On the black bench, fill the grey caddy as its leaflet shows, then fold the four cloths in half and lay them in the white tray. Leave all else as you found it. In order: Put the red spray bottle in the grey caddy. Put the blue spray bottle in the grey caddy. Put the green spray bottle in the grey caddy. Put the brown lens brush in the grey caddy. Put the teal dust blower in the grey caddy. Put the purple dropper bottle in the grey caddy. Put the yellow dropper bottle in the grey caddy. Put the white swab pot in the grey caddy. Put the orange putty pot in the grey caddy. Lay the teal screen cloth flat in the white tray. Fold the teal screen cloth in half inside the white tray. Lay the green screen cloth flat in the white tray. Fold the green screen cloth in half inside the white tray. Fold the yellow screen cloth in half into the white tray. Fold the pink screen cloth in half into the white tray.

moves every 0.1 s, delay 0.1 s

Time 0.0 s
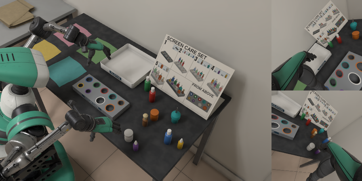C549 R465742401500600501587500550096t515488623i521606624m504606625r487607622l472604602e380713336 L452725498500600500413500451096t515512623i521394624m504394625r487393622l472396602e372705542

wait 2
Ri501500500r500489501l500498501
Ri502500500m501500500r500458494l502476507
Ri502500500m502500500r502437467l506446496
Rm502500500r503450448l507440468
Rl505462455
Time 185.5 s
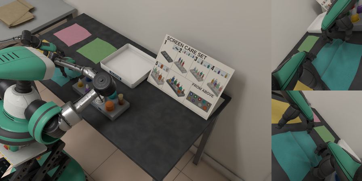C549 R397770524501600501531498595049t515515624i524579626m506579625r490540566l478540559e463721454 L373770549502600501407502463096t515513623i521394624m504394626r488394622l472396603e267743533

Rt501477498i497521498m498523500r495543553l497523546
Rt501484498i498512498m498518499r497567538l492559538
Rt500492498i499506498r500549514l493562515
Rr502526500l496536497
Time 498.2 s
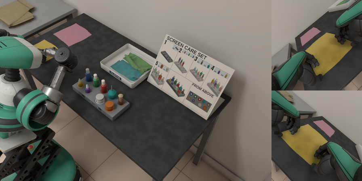C549 R341779555492599508547497588021t515529624i521564625m504565625r488561621l473563610e412718495 L314779582509599493420503440029t515476624i521433625m504431625r487435622l473433609e231756517

Rt500505499i500499500m500499500r500499500l500499500
Rr500499500l500498500
Ri500499500m500499500r500499500
Ri500499500m500499500r500499500
R501502501
Rt500504499
hold
Ri500499500m500499500r500499500
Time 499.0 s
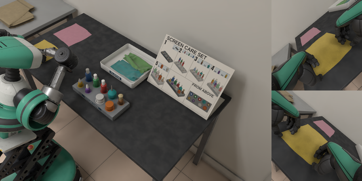C549 R341779555492599508547497588017t515531624i521562625m504564625r488559621l472561610e412718496 L314779582509599493420503440029t515476624i521433625m504431625r487435622l473433609e231756517

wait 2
Rl500499500
Rt500501500
Lt500493499i500502500
Rm500499500 Lm500501500
Lt500492499
Li500502500m500501500r500501500l500502500
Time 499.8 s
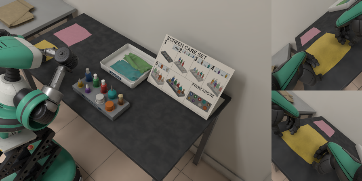C549 R341779556492599509547496588012t515535623i521561625m504563625r488559621l472560610e412718496 L315779582509599493420503440027t515474624i521434625m504431625r487435622l473433609e231756517

Lt500494499m500501500r500502500
Lm500502500
Lt500496499i500501499r500502500l499501500
Rr500499500 Lt500497500i500502500l499501500
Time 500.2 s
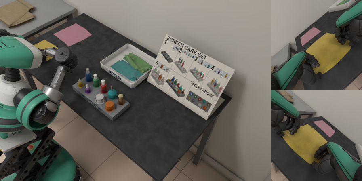C549 R341779556492599509547496588012t515535623i521561625m504563625r488559621l472560610e412718495 L315779582509599493420503440020t515469623i521436625m504432624r487437622l473435609e231756517

Lt500498500i500501500m500502501
Ll500501500
Lt500498499i500502499m500503500r500502500l500502500
Li500502500
Lt500498500
Ri500499500
Rt500502499 Ll500501500
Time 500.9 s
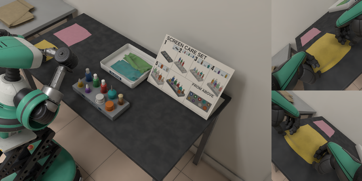C549 R341779556492599509547496588012t515535623i521561625m504563625r488558621l472560610e412718496 L315779582510599494420504440013t516465623i521439625m504433625r487440622l472437609e231757517

R500501500t500503499i500498499m500499500 L500501500i500501500m500503500r500501500
Ll500502500
R500501501i500499500 L501501500t500499500m500503500r500501500
Lm500503500r500501500
Li500501500m500503500
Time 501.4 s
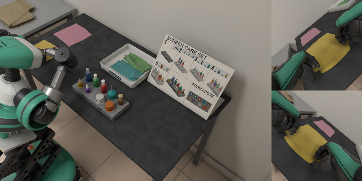C549 R342779556492599509547496588008t515538622i521559624m505562624r488558621l472560610e412718496 L315779582509599494420504440011t516464623i521440625m504435625r487441622l472439609e231756518

R500500500l500499500 L500501500t500499500r500501500l500501500
Lm500503500
Lt500499500i500501500r500501500l500501500
Lt500499500r500501500l500501500
Lr500501500
Lt500499500i500501500m500503500r500501500l500501500
hold
Lt500499500r500501500l500501500
Li500501500m500504499
Lt500499500r500501500l500501500
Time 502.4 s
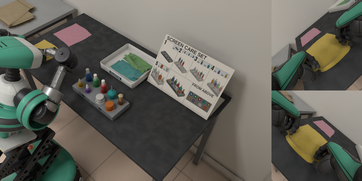C549 R342779556492599509547496588008t515538622i521559625m505562624r488558621l472559610e412718496 L315779582510599494420504440007t516461623i521443625m504436626r487443622l472442609e231756518

hold
Lt500499500i500501500r500501500l500501500
Rt500501500m500499500 Lt500498499i500502499m500503499
Rt501504499i500498499 Lt500496499i500503499m500504499r500501500
hold
Rm500499500r500499500 Lt500496499
Rt500502500 Lm500503500l500501500
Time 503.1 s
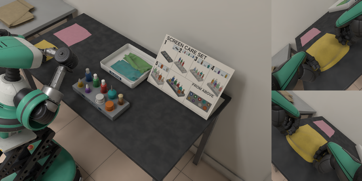C549 R342779556492599509547496588003t516541622i521558624m505561624r488558621l472559610e412718496 L315779582509599494420504440002t516459623i521445624m504439625r487445622l473443609e231756518

Lr500501500
Ri500499500m500498500l500499500 Li500503499
Lm500503499
R500501500t500501500r500499500
Ri500499500l500499500
Rm500498500 Lt500496499
Rt500502500i500498500m500497500r500499500 Lm500503499
R500500500t500503499 Lt500495498i500503499
Ri500497499r500499500l500499500 L500500500i500504499m500504499l500501500
R500499500t500504499m500497499r500499500l500498500 L500499500
R500498500r500499500 L500498500
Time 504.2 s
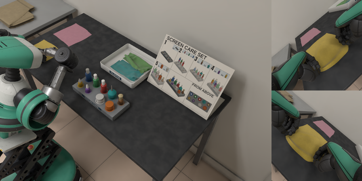C549 R342779556492599509547496588000t516543622i521556624m505559625r488555621l472557610e412718496 L315779582509599494420504440000t516457622i521444625m504441624r487446622l473444609e231756518

R500497500 L500497500r500501500
R500496499i500497500r500499500 L500496500
R500495499m500499500 L500495500t501496499
R500495500t500503499r500499500l500499500 L500495500
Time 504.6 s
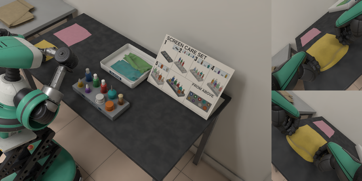C549 R342778556492599508547496588000t516545622i521555624m505557624r488554621l472556610e412718495 L315778582509599493420504440000t515457622i521445625m504444624r487447622l473445609e231756518

R500495500i500497499m500498500r500499500 L500495500
R500495500t501504499i500496499r500499500 L500495499i499503499l500501500
Rr500499500l500499500 Lt500504503i500501501m500501502r500505500l500504500
Lt500503503i500502501m500502502r500506500l500505500
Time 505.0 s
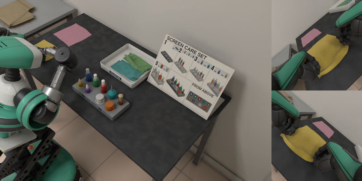C549 R342776556492599508547496588000t515544622i521555625m505556624r488553621l472555610e412717495 L315776582509599493420503440000t515455622i521446624m504444624r487447622l473445609e232756519

Rt501505498m500498499r500499500 L500500500t500501502i500504500m500503501l500505500
Rl501499500 Lt501500500i500502500m500501500r500498499l500499500
Lt501495498i500504499m500502499
Lt501490497i499506498m500503499
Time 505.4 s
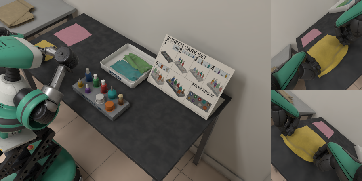C549 R342776556492599508547496588000t516545622i521554625m505555624r488552621l472554610e412717495 L315776582509599493420503440000t515459625i521447626m504446626r487453622l473450609e232756519

Lt501488496i499507497
Rm500499500 Lt501493498i499505498
Rt500501499i499498499m499500500r500502500l499502500 Lt501497499i500502499m500499500r500498501l500498500
Rt500496501i500501500m500502501r500505500l499505500 Lt501501500i500501499l500497500
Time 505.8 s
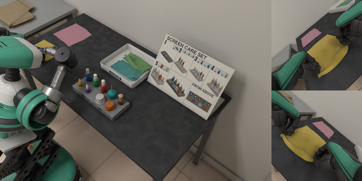C549 R342776556492599508547496588000t516545622i521555625m504555624r488552621l473553610e412717495 L315776582509599493420503440000t514456624i521447626m504448625r487449621l473447609e232756519

Rt500486502i500509501m500509501r500508500l500509500 L499500499t500510500i501493499m500493500r500491500l500493500
R499500499t500491502i500504501m500503501r500506500l500506500 L498500499t500505500i500498500m500498500r500497500l500497500
R499500498t500489501i500508500m500506500r500509500l501507500 L497500499t500508500i500494500m500494500r500493500l500494500
R499500497t500489501i500510500m500509500r500510500l500508500 L497500498t501510500i500491500m500491500r500491500l500493500
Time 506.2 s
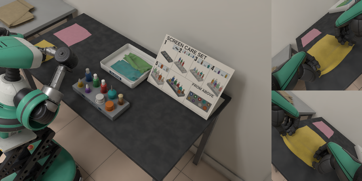C549 R342776556492599508547496588011t515534624i521560626m504561625r488559621l472561610e412717495 L315776582509599493420503440004t514462624i521443625m504444625r487443622l473442609e232756519

R499500497t500487500i500513500m500513500r500510500l499513500 L497500498t501515500i500486500m500486500r501489500l499488500
Ri500509500m500509500r500509500l500510500 L497500498t500513500i500487500m500487500r501487500l500490500
R499500498l500507500 L497500498r500491500l500490500
L497500499
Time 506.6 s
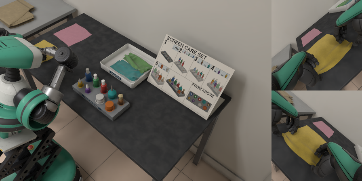C549 R341776555492599508547496588037t515521624i521573625m504573625r488572621l472574610e412717495 L314776581509599493420504440033t515477624i521429625m504429625r488429622l473429609e231756517

L498500499
hold
hold
hold
R499502500t500502500i500499500r500499500l500499499 L501502500t500498500r500501500
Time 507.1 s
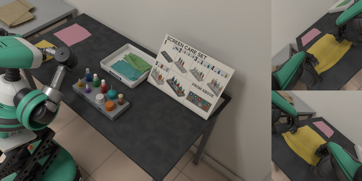C549 R341776555492599508547496588038t515520624i521573625m504573625r488573621l472576610e412717495 L313776581509599493420504440037t515479624i521427625m504427625r487426622l473425610e231757516

R499504500t500506500i500497500m500499500r500498500l500498500 L502504500t501495500i500502500m500501500r500502500l500501500
R500505501t500501500i500499500m500499500 L502505501t500500501i500500501m501500500
R500505501t500504500i500498500m500498500 L501505501t500496500i500502500m500501500
R500504500t500498500i500499500m500499500 L500504500t500501500i500501500
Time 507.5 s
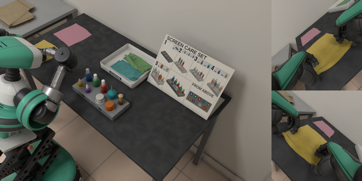C549 R341778555492599508547496588034t515523624i521572625m504572625r488572621l472574610e412718495 L314778582509599493420503440035t515477624i521427626m504427625r487428622l473425609e231756516

R500504500t500499500i500499500 L500503499t500501500
L500502499
R500502500r500498500l500498500 L500502500t500500501i500502500m500502500r500502500l500502500
R501502500t500504500i500498500m500499500r500494500l500494500 L501502501t501497500m500500501r500505500l500506500
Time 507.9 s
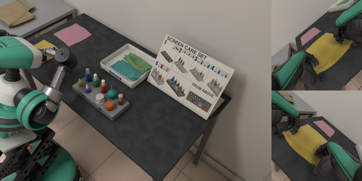C549 R341779555492599509547496588033t515523624i521571625m504571625r488571621l472574610e412718496 L314779581509599494420504440033t515476624i521429625m504428625r487428622l473426609e231756516

R501502501t500505500 Lt501495499i500503499m500501500r500505500
R501502502i500497500m500499500 L502502501t501493499i500504500m500501500r500505500l500505500
R502502503t500505499m500498500r500498500l501498499 L502502502t501494499i500502500
Rt501507499i500497500m500498500l501498500 L502502502t500496499i500502500m500501500
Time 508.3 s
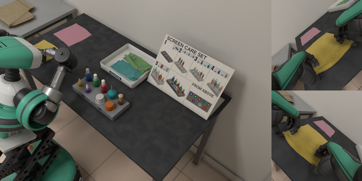C549 R341779555491599508547497588031t515524624i521568625m504570625r488566621l472568610e412719496 L314779582509599494420503440026t515472624i521433625m504430625r487434622l473432610e231756516

R502502503t501506499m500498500r500498500l500498500 Lm500501500r500502500l500502500
R502502503t500506499m500498500l500498500 L502501502t500497499i500502499m500501500
R502502503i500499500m500498500r500498500l500498500 L502501502t500499500i500501500
Rt500506499i500498499 L502501501t500498500i500501500
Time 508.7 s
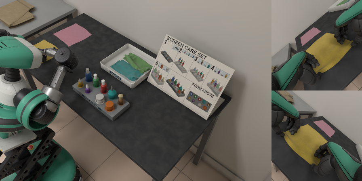C549 R341779556491599508547497588025t515527624i521566625m504568625r488564621l472566609e412719496 L315779582509599494420504440020t515469623i521435625m504433624r487436622l473434610e231756517

R502502503l500499500 L502501501
Rm500499500r500499500l500499500 L502501502t500498500i500501500m500499501r500501500l500501500
R502501502t500504499 L502501502t500497500i500501500m500500501
Ri500499500r500499500l500499500 Li500501500
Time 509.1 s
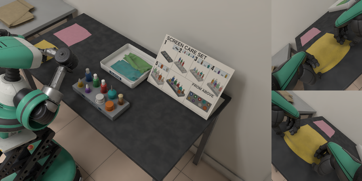C549 R342779557492599508547497588020t515530623i521564624m504566625r488562621l472564609e412719496 L315779582509599493420503440020t515469623i521435625m504434624r487437622l473435610e231755518

Lt500497500i500502500m500500501r500501500l500501500
Rl500499500 Lr500502500l500502500
Rt500501500m500500501r500499500 Lt500496499i500502500
Lt500496499m500501500r500502500l499502500
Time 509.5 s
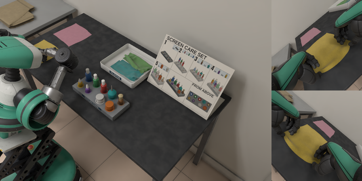C549 R342779557492599509547496588015t515533623i521563624m504564624r488562621l472563609e412719496 L315779583509599494420503440017t515468624i521437625m504435624r487439622l473436610e231755518

hold
Rt500501500i500499500r500499500l500499500 Li500501500
R500501500 Ll500501500
Rt500502500i500499500m499500500 Lt500499500i500501500r500501500
R501501501i500499500r500499500l500499500 L500501500i500501500m500501501
Ri500499500 L501501501t500498500
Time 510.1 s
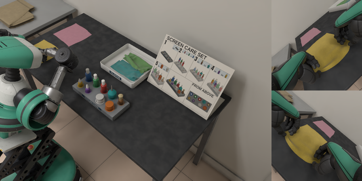C549 R342779557492599509547496588013t515535623i521562624m504563625r488560621l472562609e412719496 L316779583509599494420504440012t515464623i521439625m504436624r487440622l472438610e231755518

R501501501t500501500i500499500 Li500501500l500501500
R501500501t500501500i500499500m500500501l500499500 L501501501t500498500i500502500m500501501r500501500
R501500502r500499500 Ll500502500
Rt500501500i500499500m500500501 L501501501t500498500r500502500
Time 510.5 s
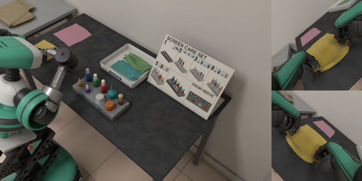C549 R342779558492599509547496588010t516536623i521561624m504562624r488559621l472561609e412719496 L316779583509599494420504440008t516462623i521440625m504438624r487441622l472439610e231755519

Rt500501500i500499500r500499500l500499500 Li500502499m500501500r500502500l500502500
R500500501t500501500i500499500m500500501r500499500 Lr500502500
Rt500501500i500499500 L501501500t500498500
R500501501t500501500i500499500r500499500l500499500 Ll500501500
Rt500502500i500499500r500499500
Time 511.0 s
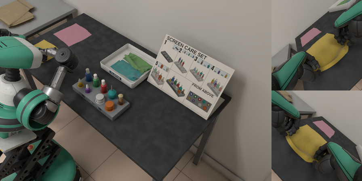C549 R342779558492599508547496588007t516537623i521559624m504560624r488558621l472560609e412719496 L316779583509599494420504440005t516461623i521443624m504440624r487444622l472441610e232755519

Ri500499500r500498500l500499500 Lt500498499i500501500m500501500r500501500
Ri500498500m500500501l500499500 Ll500501500
Rt500501500
Rt500502500l501499500 Lm500500501
R500501500i500499500m500499500r500499500l501498500
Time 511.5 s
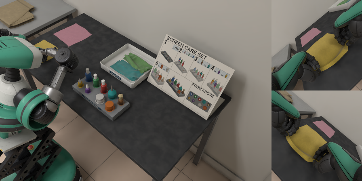C549 R343779558492599509547496588003t516539623i521557624m504559624r488556621l472558609e412719496 L316779583509599494420504440002t516459622i521444624m504441624r487445622l473443610e232755519

R500501499t500501500m500501500r500500501l500499500 L499501500t500501501i500499501r500499500l500499500
R499501498t499496501i500503501m500503501r500504501l500504500 L498501499t500505501i500496501m500498501r500496500l500496500
R498501497t499490501i500507501m500505501r500508500l499509500 L497501498t499511502i500492501m500495501r500491500l500494500
R497501496t499485501i500512501m500510501r500510499l499513500 L496501497t499515502i500488501m500491501r500491500l500490500
R497501495t500492501i500505500m500505501r500506500l500506500 L495501497t500508501i500495501m500496501l500493500
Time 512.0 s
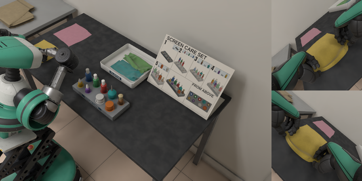C549 R342779558492599509547496588012t515535624i521561625m504562625r488561622l472563609e412719496 L316779583509599494420504440013t515466624i521438625m504437625r487439622l473438610e231755519

R497501495t500487501i500507500m500509501r500509500l501508500 L495502497t500511500i500493500m500491501r500492500l500491500
R498501495t500490501i500503500m500505501r500505500l501503500 L496502497t500508501i500498500m500495501r500495500l500495500
R497501495t500484500i500508500m500510500r500509500l500508500 L496501497t500514500i500493500m500490500r500491500l500492500
R497500496t500489501i500503500m500505500r500503500l500503500 L496500497499500500500t500509501i500498500m500495501r500497500l500497500e500506497
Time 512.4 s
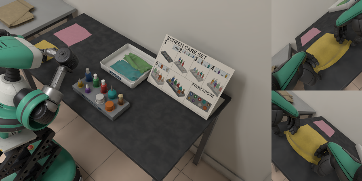C549 R341779556492599509547496588027t515527624i521569625m504570625r488570621l472572609e412719496 L314779582509599494420504440027t515473624i521431625m504431625r487431622l473429610e231756517

R497498496t500485500i500507500m500508499r500507500l500507500 L496498497t500515500i500493500m500490500r500493500l500493500e501505498
R498496496t500483500i500509500m500507500r500508500l500508500e498494498 L496496497t500517499i500491500m500488500r500491500l500491500
R499493497t500490500i500508500e500493497 L497493497t500510500m500492500r500492500
R499493498t500501500m500502500 L499492498t500501500m500499500
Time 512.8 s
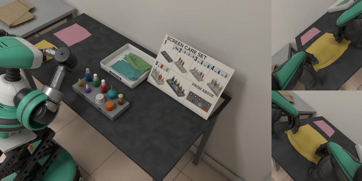C549 R340778554492599508547496588057t515508624i521579625m504580625r488579622l472581610e412718496 L313778581509599493420503440057t515491624i521421626m504417625r487420622l473418610e231757515

R499496499 Lt500496501
Rt500505500l500501500 Lt500496500
Lm500501500
hold
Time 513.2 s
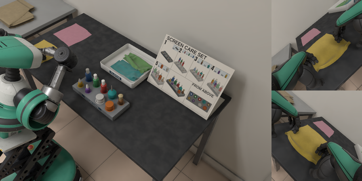C549 R340776554492599508547496588055t515511624i521581625m504581625r488581622l472584610e411717495 L312776580509599493420503440055t515489624i521419626m504418625r487418622l473416610e231757515

R500499500500502500500t500501500r500497500l500496500 L503499501501499500500t500495500i500504500m500505500r500504500l500503500
R501498502500506498500t500505500i500497500m500499500 L509499504502497501500t500496500i500502500m500501500l500504500
R503499504500507497500t500503500i500498500m500498500r500498500l501500500 L510500505503497501500t500498500m500502500r500502500l500500499
R504501505t500505500i500495500m500495500r500495500l500497500 L507501505t500496500i500505500m500505500r500505500l500503499
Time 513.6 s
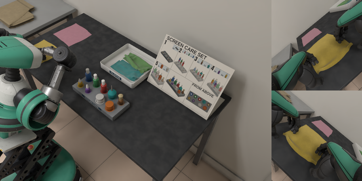C549 R340776554493599509550496586053t515513624i521581625m504581625r488579622l472581610e410717496 L314776581509599495421504439049t515485624i521421626m504421625r487421622l473419610e231756517

R503502503500502500500t500509500i500491500m500490500l500494500 L503502503t500496500r500505500l500508500
R502503501t500502500i500499500m500500501r500496500l500495500 L501503502t500496500i500506500m500505500r500505500l499506500
R501503499t500505500i500497500m500499500r500495500l500495500 L499503500t500492500i500506500m500505500r500505500l499505500
R500503498t500502500i500496500m500496500l500498500 L499503500t500496500i500506500m500505500r500505500l500505500
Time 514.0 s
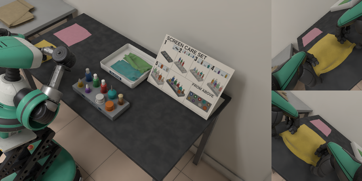C549 R342777556495599509554496584040t515520624i521575626m504575626r488574622l472576610e409717496 L316777583509600496422504438039t515481624i521427626m504426625r487427622l473426609e231755518

R500503499t500503500r500495500l500496500 L499503499t500496500i500505500m500505500r500505500l500505500
R500503499t500504500i500494500m500495500r500496500l500496500 L499503499t500496500m500504500r500504500
R500502500i500496500m500495500l500496500 Lt500499500m500501500r500502500
Rt499504500r500498500 Lt500496499i500503499m500502499
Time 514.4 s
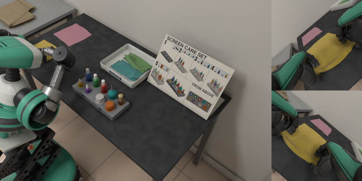C549 R342778555495599509554495584030t516524624i521568626m504570625r488568622l472571610e409717496 L315779583509600496422505438027t515475624i521433626m504432625r487433622l472431609e231755517

Rt500502500i500498500m500499500 Lt500495499i500504499m500502499
Rt500505499i500496499m500499499 Lt500495499
Rt500501500i500499500m500499500r500498500l500498500 Lt499500501i500498501m500500501
R500499499500498500500m500499500r500497500l500496500 L500500500499501500500t500501500i500499500r500502500l500502500
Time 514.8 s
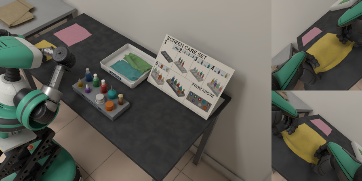C549 R342779555495599509554495584024t515527624i521565625m504567625r488567622l472570610e409718496 L316779583509600496422505438021t516471624i521437625m504434625r487433622l472431609e231755517

R499499499500496501500t500503500i500498500m500499500r500494500l500494500 L500500500499503499500t500497500i500502500m500501500
R499500499501496501500t500501500i500498500m500498500r500498500l501497500 L500500500499503499500t500497500i500503500m500504500r500504500l500504500
Rt500501500i500499500m500499500r500497500l501497500 L499499499t500497500i500501500m500501500r500506500l500506500
R499500498t500504499i500498499m500498499r500497500l500497500 L499499498t500500501i500501500m500502500r500502500l500502500
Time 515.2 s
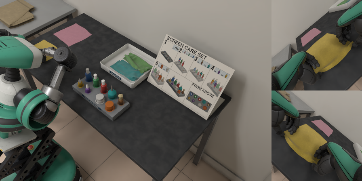C549 R341779555494599509550495586020t515529624i521563625m504565625r488562622l472564610e410718496 L316779583510599495420504440017t515469624i521437625m504436625r487436622l472434609e231755518

Rt500504500i500497500m500496500r500499500l500499500 L498500498t500501500r500504500l500503500
R499500498i500496500m500496500r500498500l500498499 Lt500496499i500503499m500502499r500504500l500504500
R499500498t500502501m500496501 L498500499t500495498i500503499m500502499
R499500498t500503500i500496500m500496500r500497500l500497500 Lt500496500i500504500m500505500l500503500
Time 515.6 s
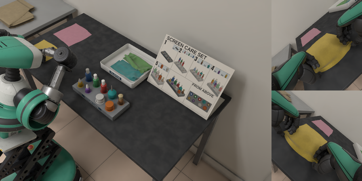C549 R341779555494599509550495586013t515533624i521560625m504562625r488560622l473562609e411718496 L315779582510599495420505440016t515468624i521439625m504437625r487441622l472438609e231755517

R499499498t500504500m500496500 L499500499i500502501m500504501r500501500
R499499498t499505500i500496500m500495500r500495500l500496500 L499500498i500502501m500504501r500505500l500505500
R499500498i500495500m500495500r500495500l500495500 L498500498t500497501i500504500m500505500
Rt500504500i500495500m500495500r500495500l500495500 Li500505500m500506500r500506500l500505500
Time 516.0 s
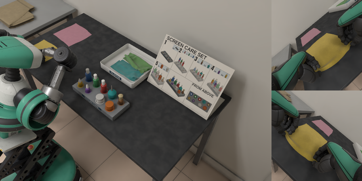C549 R341779554493599509550495586003t515537624i521556625m504556625r488556622l472558609e410718496 L314779582510599495420505440008t515464624i521442626m504441626r487445622l472443609e231756516

R499500499t500505500i500495500m500495500r500495500l500495500 L498500499t500496500i500505500m500506499r500506500l500505500
R499500499t500505500i500494499m500495500r500495500l500495500 Lt500494500i500505500m500506499r500506500l500505500
Rt500507500i500493499m500494500r500495500l500495500 Li500506500m500506500l500504500
R499500499t500507499i500497499 Lt500494500i500506499m500506500
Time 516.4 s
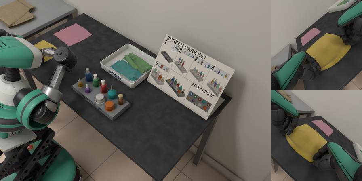C549 R341778553493599509550495586000t515539625i521553626m504551626r488549622l472551609e410718496 L314778581510599495420505440000t516461625i521447626m504447626r487452622l472450609e231756515

Rt500506498i499495499m500497499 Lt499493499i500507498m500506499
Rt501511497i499494498m500496498 Lt500494498i499505498m500503498
Lt500490497i499508498m500503498
hold
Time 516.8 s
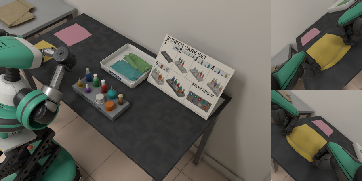C549 R340778553493599510550495586000t515540626i521552626m504549627r488547622l472549609e410718496 L314778581510599495420505440000t515461626i521449626m504451626r487454622l472451609e231756515

Rt501510497m501496498
L500501500t500490497
hold
Rt501513495i499491497m500495497 Lt500487496i499510497m501503499
Rt501514495 Lt500487495
R500500499 L500500500
